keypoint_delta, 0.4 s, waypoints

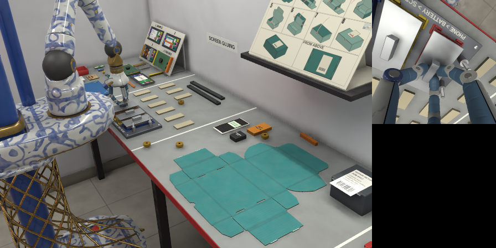R -346 749 1666, 0 100 -1, -51 1 86, 13, tips 0 -19 147, 10 7 145, -11 7 145. Base. Camera 808, -3 47 88, 100 7 0

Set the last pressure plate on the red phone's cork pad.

R496506503500500505514501483t500508497i501495499m499495499 B500500500
